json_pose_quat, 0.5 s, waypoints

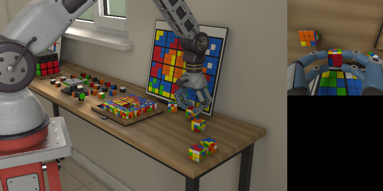R 420 -595 822, 0 0 -100, 90 45 0, 29, tips 18 -23 130, 18 22 130, -18 22 130, -18 -22 131. Base. Camera -568 -62 1286, 89 -31 -34, -34 -94 -2
{"arm": {"position": [0.420, -0.595, 0.822], "rotation": [0.002, 0.527, 0.850, -0.001], "gripper": 0.029, "thumb": [0.018, -0.023, 0.130], "index": [0.018, 0.022, 0.130], "middle": [-0.018, 0.022, 0.130], "ring": [-0.018, -0.022, 0.131]}, "base": [0.000, 0.000, 0.000]}

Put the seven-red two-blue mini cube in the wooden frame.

{"arm": {"position": [0.464, -0.559, 0.862], "rotation": [0.003, 0.533, 0.846, -0.001], "gripper": 0.014, "thumb": [0.018, -0.018, 0.128], "index": [0.018, 0.015, 0.127], "middle": [-0.018, 0.015, 0.126], "ring": [-0.018, -0.014, 0.127]}}
